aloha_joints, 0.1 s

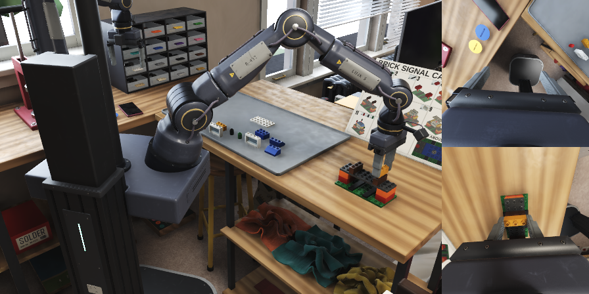R joints 55 38 -37 68 21 61 35, 181 -725 94, -1 0 -100, -83 56 1, 46. L joints -20 17 -9 98 -18 71 19, 433 185 269, 0 0 -100, 0 -100 0, 110. Torso joints 529. Base. Camera -863 -586 700, 84 27 -48, 29 -96 -3
[-0.350, 0.297, -0.150, 1.703, -0.317, 1.236, 0.323, 1.00, 0.963, 0.661, -0.643, 1.189, 0.373, 1.060, 0.612, 0.42, 0.529, 0.000, 0.000, 0.000]

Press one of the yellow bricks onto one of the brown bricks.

[-0.350, 0.297, -0.150, 1.703, -0.317, 1.236, 0.323, 1.00, 0.963, 0.662, -0.642, 1.192, 0.374, 1.055, 0.612, 0.33, 0.529, 0.000, 0.000, 0.000]
